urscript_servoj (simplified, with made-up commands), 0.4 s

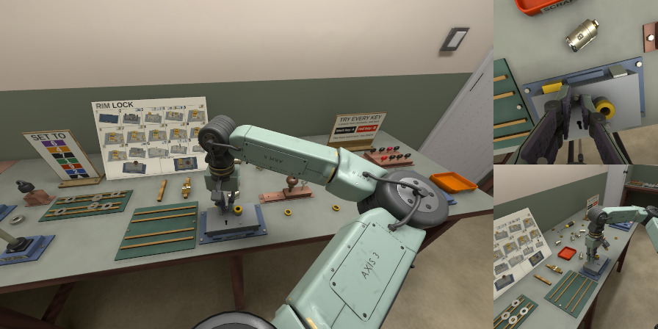R joints 66 101 -73 125 -71 97 -104, 596 -9 55, 0 0 -100, -25 -97 0, 14. Torso joints 547. Base. Camera 241 -14 489, 78 -13 -61, -16 -99 0
servoj([1.1532, 1.7585, -1.2693, 2.1872, -1.2423, 1.6993, -1.8072])
rq_move(226)
set_torso([0.547])
set_base([0.000, 0.000, 0.0000])

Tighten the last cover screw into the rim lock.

servoj([1.1470, 1.6993, -1.2390, 2.1878, -1.2693, 1.7588, -2.5595])
set_base([0.000, 0.000, 0.0003])
